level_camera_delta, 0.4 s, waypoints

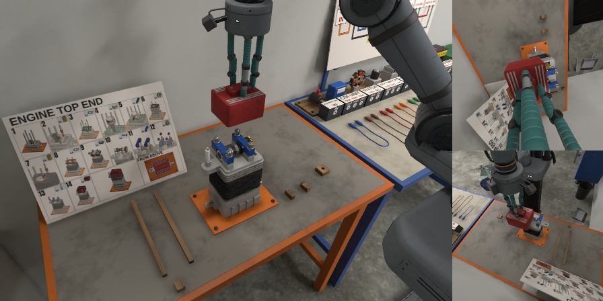R 49 350 666, -1 100 -1, 87 0 -49, 40. Base. Camera 684, 1 65 76, 100 -2 0

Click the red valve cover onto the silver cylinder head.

R497509414501500498491 B500500500
